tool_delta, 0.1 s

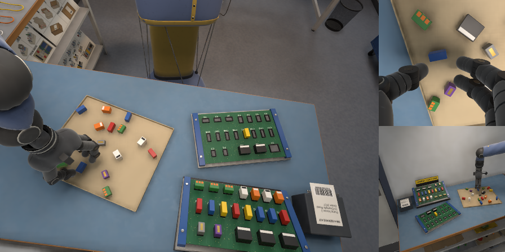R -272 587 146, 0 100 0, 59 0 81, 39, tips 0 -32 177, 15 30 178, -15 30 178. Camera 657, 8 90 43, 100 -9 0

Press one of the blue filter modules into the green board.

R506493505501500501499t500500500i500500500m500500500
